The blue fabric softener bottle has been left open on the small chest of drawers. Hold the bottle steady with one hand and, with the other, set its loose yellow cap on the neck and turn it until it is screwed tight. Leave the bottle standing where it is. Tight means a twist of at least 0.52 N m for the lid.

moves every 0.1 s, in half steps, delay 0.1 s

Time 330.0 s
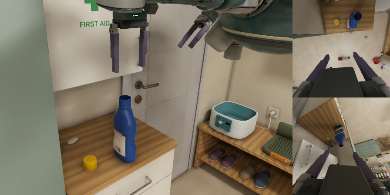C524 R543547478441573467529481406080e626531492 L493548405500600500574500567080e492496350

hold
R500504500 L500504500
R500514500e500516500 L500516500e500516500
R500530500e500532500 L500530500e500532500
R500544500e500544500 L500544500e500544500
R500554500e503548498 L500554500e502546499
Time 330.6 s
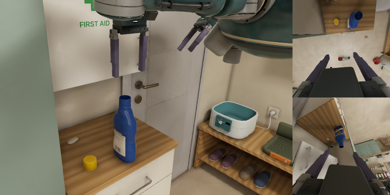C524 R543554478441573467529480406080e626536492 L493555405500600500574500567080e492502350

R500554500e503548498 L500554500e502546499
R500548500e502546499 L500546500e500546500
R500546500e500546500 L500546500e500546500
R500546500e500546500 L500546500e500546500
R500546500e500546500 L500546500e500546500
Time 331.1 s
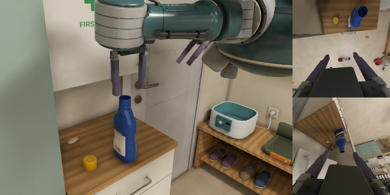C524 R543567478441573467529480406080e627548491 L493568405500600500574500567080e492514349

R500544500e500546500 L500544500e500546500
R500542500e500544500 L500542500e500544500
R500542500e500542500 L500540500e500542500
R500534500e497540502 L500536500e500540500
R500522500e496530505 L500522500e500532500
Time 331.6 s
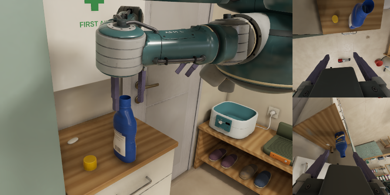C524 R543576478441573467529480406080e626559491 L493578405500600500574500567080e492525349

L500508500
hold
hold
hold
hold
R480506489490514499500 L492510507501498502500
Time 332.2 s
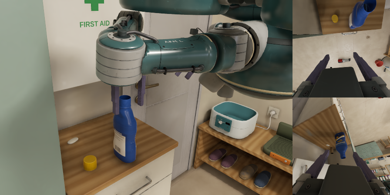C524 R543577478441573467529481406080e626561492 L493578405500600500574500567080e492527350

R457512474480530498500 L483520514502496503500
R440516461469544495500 L473530520503494505500
R435518459462552494500 L468536525503492505500
R436518461456556495500 L467540526504490507500
R440520463452556497500 L467542526504490507500
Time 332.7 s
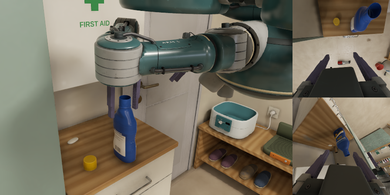C524 R529581470432568471493455411080e618568486 L487586410496600502570501571080e490529353

R446518466451556498500 L468542525504490507500
R451518471451554498500 L468540528504490507500
R456518472449552499500e481544435 L468542525504490507500
R460518475447550500500e486542427 L468544525505490509500
R464518477445548501500 L470544524505490509500
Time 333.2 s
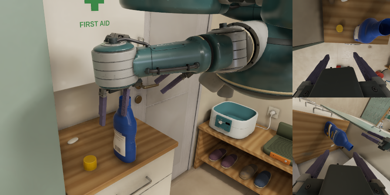C524 R516586462421557478459423452080e612579471 L479597416490599504563503577080e489533358

R467518480446546503500 L472544523504490507500
R470518480445544504500 L472544523504492507500
R472518484443540505500 L472544523507492508500
R475516484440538504500 L474546522507490508500
R478516485438538505500 L474546522507490508500
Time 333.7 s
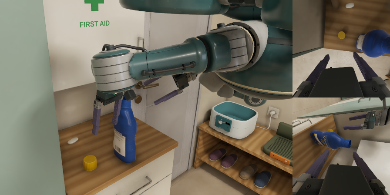C524 R509590458412545483453412506080e611585452 L472607422484598507557504582080e488538364

R479516487439536507500 L474546522506490506500
R481516488438534508500 L474546519506490506500
R482516489436532509500 L474548519507490508500
R485516490436528509500 L476548518505490509500
R485516490436526509500e503498468 L479550519506490506500
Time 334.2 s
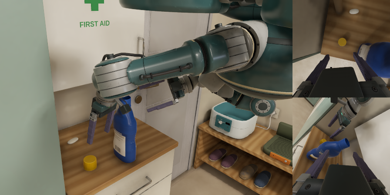C524 R504594454406531489469430564080e609585435 L466620427478597510550503587080e489544370

R488516491435524512500e510502490 L479548519506490506500
R490516490434522513500e512502497 L479550516507490508500
R492516493434520513500 L479548516507490508500
R494514494441516511500 L483544514506492506500
R495512496452512509500 L485536511505494504500
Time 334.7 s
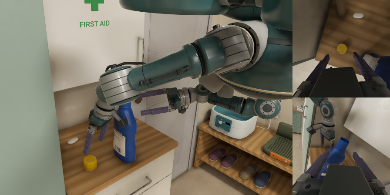C524 R501598452402516494491477597080e611585432 L460632431472595512541501591080e491551377

R496506498466506508500e502502508 L491526508505496504500
R497506499475504505500e507504519 L494518506504496502500
L498510504501498502500
hold
R499500498500500500500
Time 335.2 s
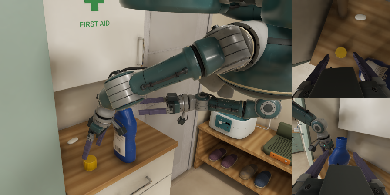C524 R501599452401511496496500600080e611586434 L458638433469594513539500592080e492554379

hold
hold
Re506504515
Re513506534
Re515506547
Re515504549
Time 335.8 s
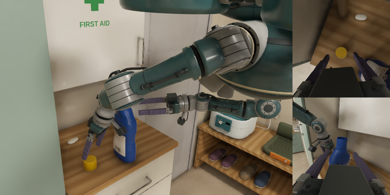C524 R501599452401511496496500600080e613586439 L458637433469594514539500592080e492554379

Re511502547
R487500498499500503500 L497510502499500498500
R467504496499498505500 L489524504498500497500
R450510494499498505500 L485538506498500497500
R445518501502500503500 L487546505498500497500
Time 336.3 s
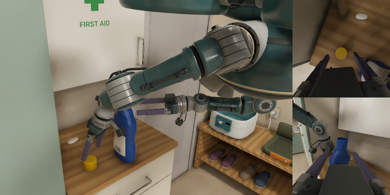C524 R495600451400508495496501600080e609585455 L457642433471595512538500592080e494556383

R446518503502502503500 L492548502
R451512503 L496544500
R460508495 L498536501
R470506496500498500500 L500526500
R480504498 L500516500
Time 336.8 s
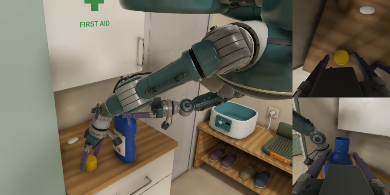C524 R484603451400506496496500600080e593577463 L456652434472595512539500592080e499562391

hold
R498502501500500500500
R502502499
hold
R500500500500500500491 L500500500500500500491
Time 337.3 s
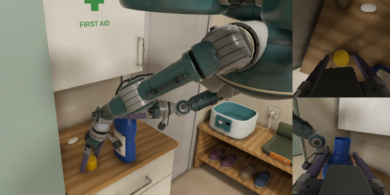C524 R482603451400505496496500600080e592576463 L455653434471595512539500592080e500562392

hold
hold
hold
R500500500500500500491
L500500500500500500491
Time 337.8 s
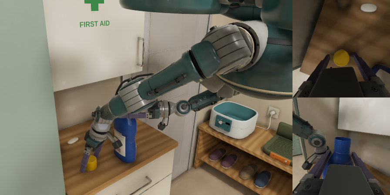C524 R482603451400505496496500600068e592576463 L455653434471595512539500592071e500562392

R500500500500500500491
L500500500500500500491
R502504499
L500500500500500500491
R502504499499500498491
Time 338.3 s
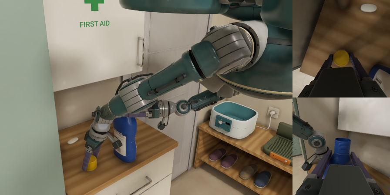C524 R482603451400505496496500600063e592576463 L455653434471595512539500592050e500562392

L502500499500500500491
L502500499
hold
R502506499500500500491 L500496500
L500478500500498500500
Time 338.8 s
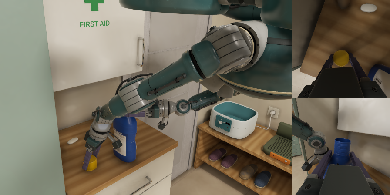C524 R482602451400505496496500600061e592576462 L455653434471595512539500592049e500562391

R503508498501498497500 L500454500500494500500e469468470
L499426498502490499500e460452458
R503508498501500497491 L501408497502486496500
L501394497503482498500
L500386500503478498500
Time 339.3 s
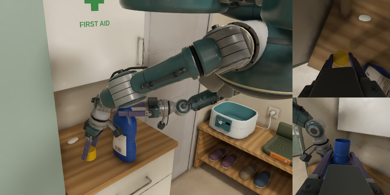C524 R482602451400504497497500600059e592576462 L455636434471595511531498595049e491551381

R503510498499498498500 L503382501503474498500
L505382501505470497500
L508388502506466499500
L512396505508462498500e489460497
L515406505508460498500e491464505
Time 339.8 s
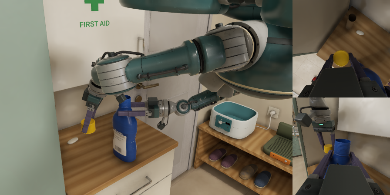C524 R482602451400504497497500600059e592576462 L456607434469595508506493600049e487540376

L517420506508460498500e494472510
L519434510507460500500e496476514
L523444512507460500500e498482520
L526454513507460500500
L529464511510460501500
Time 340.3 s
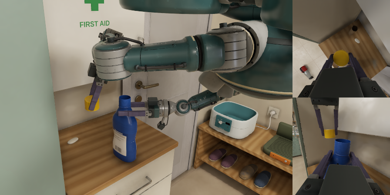C524 R482602451400504497497500600059e592576462 L461588436467594504471486595049e486534379

L530474513510460501500
L533480513510460501500
L534488515510460501500
L534492515508462502500
L533498513508466502500
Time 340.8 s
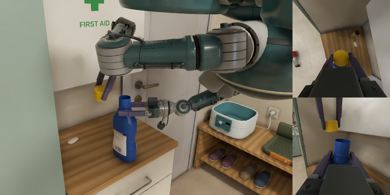C524 R482602451400504497497500600059e592576463 L469583440465594500441477577049e487534385

L528500512508472502500
L520504507505480501500
L515504505503488501500
L508502502502494499500
hold
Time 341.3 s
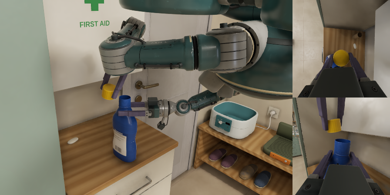C524 R482602451400504497497500600059e592576463 L474583442463593498428473564049e488536389

hold
hold
L529502514
L554504526498500501500
L565506532
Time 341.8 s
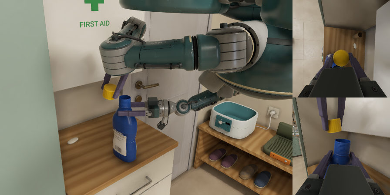C524 R482602451400504496496500600059e592576463 L479583445463593498427473563049e489536393

L556506525499500498500
L539510516e511502526
L522512510499500498500e506500515
L507514505
L502514503499500498500
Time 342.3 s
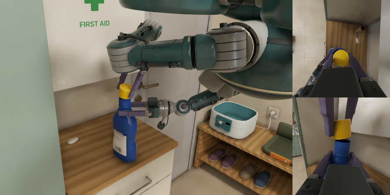C524 R482602451400504496496500600059e592576463 L488585449464593497427474563049e491537399

L498514504498500497500
L496510505495500496500
L496506505492500493500
L496504505488500491500
L499502503484500488500e510486525
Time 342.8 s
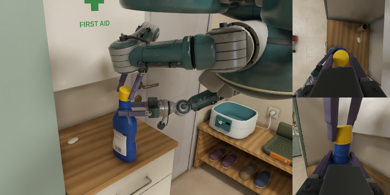C524 R482602451400504497497500600059e592576463 L487587450468594492426480564049e493538402

L499502503483500487500e511476531
L499504503483502487500
L500506500483502487500e513480527
L502506499489500493500
L502506499
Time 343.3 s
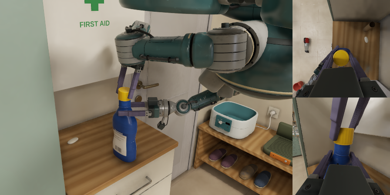C524 R482602451400504496496500600059e592576463 L487589451479595477425499566049e496533409

hold
L501504497
hold
hold
hold
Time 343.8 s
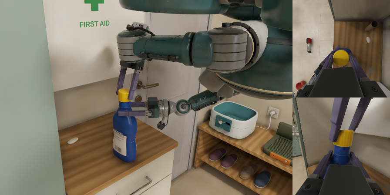C524 R482602451400504496496500600059e592576463 L487589450479595477425499566049e496533409

R503514498 L502512499
R503516498 L502524499
L502530499
L500526500499504498500
L500518500499520498500
L500508500500538500500
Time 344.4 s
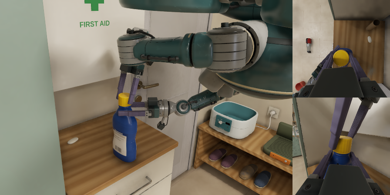C524 R482602451400503496496500600059e591576463 L487594451479595477426500567049e496536408

L500508500500560500500
L500508500500574500500e481494472
L498508501500580500500e479492464
L500508500499582498500e480494461
L501508502499580498500e482496460
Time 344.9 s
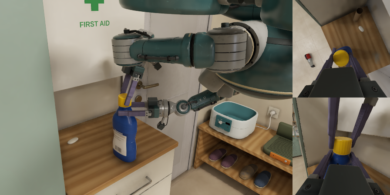C524 R482602451400503496496500600058e591576463 L486594451470595494481500598049e492534401

L501508502500582500500e482496457
L501508502500582500500e484496456
L503508501500582500500
L503508501500582500500
L503508501500582500500
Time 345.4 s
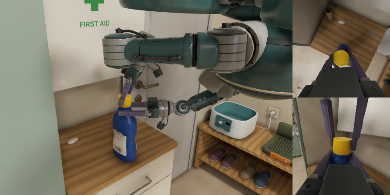C524 R482602451400503496496500600058e591576463 L487595452473595516549500587049e488533389

L503508501500582500500
L504508500500582500500
L505508501500582500500
L504506500500582500500
L504506500500582500500e498492480
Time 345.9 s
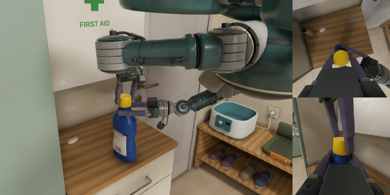C524 R482602451400503496496500600058e591576463 L487595452488595528591500540049e486533380

L504506500500582500500
L506506499500580500500
L506506499500582500500
L506506499500582500500
L505506497500582500500
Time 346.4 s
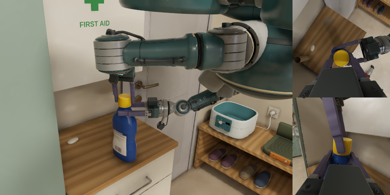C524 R482602451400503496496500600058e591576463 L488595452511595529593500464049e486532380

L505506497500582500500
L505506497500582500500
L505506497500582500500
L504506495500582500500
L504508495500582500500
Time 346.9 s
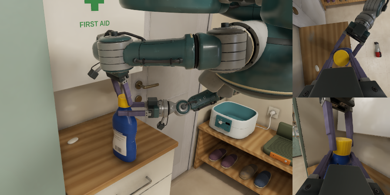C524 R482602451400503496496500600058e591576463 L489595452526595516554500416049e488534390

L502510496500580500500
L502512496500582500500e522496559
L501514495500582500500
L501516495501582502500
L501516495501582502500
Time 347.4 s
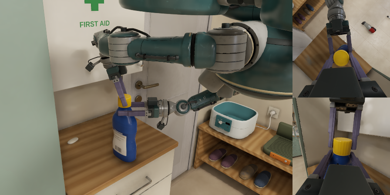C524 R482602451400503496496500600058e591576463 L489595451530595493479500402049e493533404

L501516495500582500500
L500516496500582500500
L501516495500574500500
L502516496500568500500
L502516496502556499500
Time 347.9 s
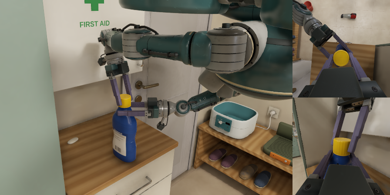C524 R482602451400503499499500600058e592577461 L488595451521595477427500432050e500533415

L502516496500542500500
L502514496502528499500
L502514496500516500500
hold
hold
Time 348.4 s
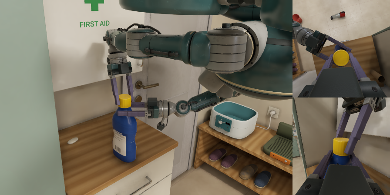C524 R482602451400503499499500600058e592577461 L488596451517595474417500445048e501533416

hold
R505516497501494495522 L503512498500508500517
hold
hold
hold
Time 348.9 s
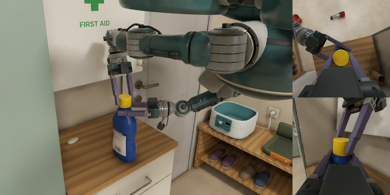C524 R482602451400504499499500600060e592577461 L488596451517595474416500445048e501533416

hold
hold
hold
hold
R512500500 L501490497
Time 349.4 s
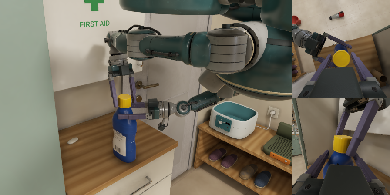C524 R482604451400505496496500600080e591576462 L488597450516595473415500448065e501534416

R531496501499496498500 L500468493
R555490503500494496500 L500444479e468466465
R576482507500490496500 L495428464e457456446
R580478507500488496500e597522509 L491430448
R568478509500486496500e583520496 L487450445
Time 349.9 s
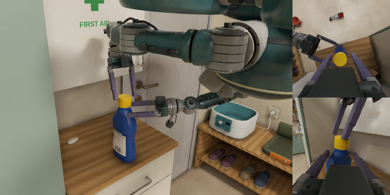C524 R495602452401508491491500600080e609581466 L488585445516595474415500448065e494526406

R546482508501488497500e555514491 L488472456
R522488506 L494488478
hold
hold
hold
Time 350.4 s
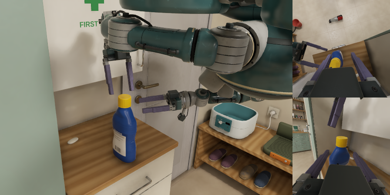C524 R503599454402510485485500599080e616582465 L486580438516595474415500448065e491524400

hold
hold
hold
hold
hold
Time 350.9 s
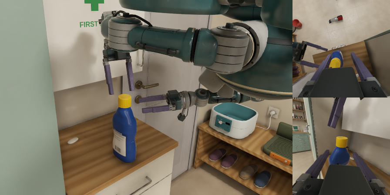C524 R502599454402510485485500599080e616582465 L486580438516595473415500448065e491524400

hold
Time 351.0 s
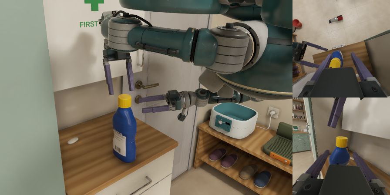C524 R502599454402510485485500599080e616582465 L486580438516595473415500448065e491524400

L500500500
done
